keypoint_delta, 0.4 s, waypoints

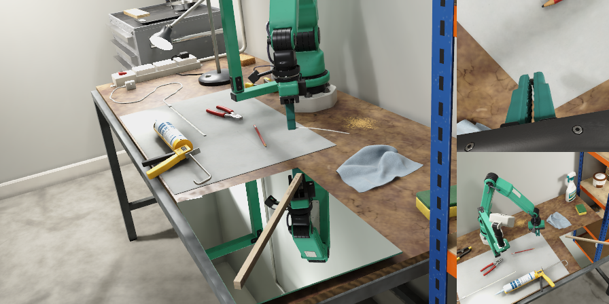R 94 504 1297, 0 100 -2, 5 2 100, 5. Camera 579, -6 40 92, 99 14 0

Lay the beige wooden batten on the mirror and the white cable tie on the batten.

R489475433488498494505500479
